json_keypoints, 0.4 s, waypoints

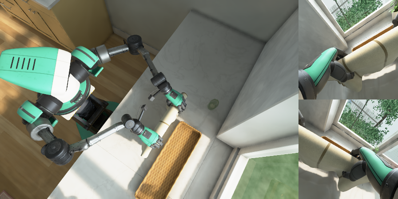R 635 56 1073, 18 10 -98, 98 -3 17, 41, tips 15 20 124, 21 76 125, 4 76 125, -13 77 122, -27 72 109. L 639 258 1073, 18 -11 -98, -98 -2 -18, 43, tips 14 -18 124, 21 -76 125, 4 -75 125, -13 -78 122, -28 -72 109. Base. Camera 715 -88 2082, -21 29 -93, 83 55 -2
{"right": {"points": [614.3, 44.6, 1190.4, 605.5, 57.1, 1067.6, 665.1, 55.0, 1078.1], "thumb": [14.7, 20.0, 123.9], "index": [21.3, 75.5, 125.2], "middle": [4.2, 75.6, 124.7], "ring": [-12.9, 76.7, 121.6], "little": [-27.2, 72.1, 109.4]}, "left": {"points": [616.7, 270.4, 1190.4, 607.5, 256.9, 1067.4, 669.5, 258.4, 1078.8], "thumb": [13.8, -17.8, 123.9], "index": [21.2, -76.3, 125.1], "middle": [4.1, -75.5, 125.1], "ring": [-12.9, -77.9, 121.6], "little": [-28.0, -72.3, 109.0]}, "base": [0.0, 0.0, 0.000]}

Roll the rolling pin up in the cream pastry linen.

{"right": {"points": [660.2, -20.6, 1203.7, 670.3, -8.7, 1082.5, 714.4, -10.8, 1094.6], "thumb": [16.8, 45.8, 117.9], "index": [20.8, 60.4, 122.5], "middle": [4.2, 68.6, 123.7], "ring": [-12.5, 73.1, 121.5], "little": [-27.9, 73.5, 109.3]}, "left": {"points": [661.0, 204.2, 1204.8, 671.5, 191.2, 1083.5, 718.4, 192.9, 1097.2], "thumb": [16.7, -44.5, 117.8], "index": [21.1, -62.3, 123.1], "middle": [3.7, -68.5, 123.0], "ring": [-12.9, -73.2, 121.6], "little": [-27.9, -72.1, 108.9]}, "base": [0.1, -0.4, 0.000]}
